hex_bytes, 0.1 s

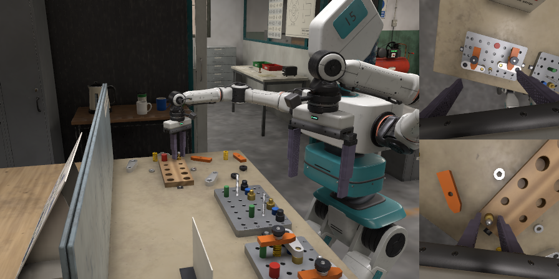R -142 583 1613, 0 100 0, -68 0 -74, 38. L 241 349 792, 0 100 0, -59 0 81, 128. Base. Camera 1476, 0 30 95, 100 0 0

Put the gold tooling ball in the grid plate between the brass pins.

8047FF805800800800FFF800800800800800800000800800800
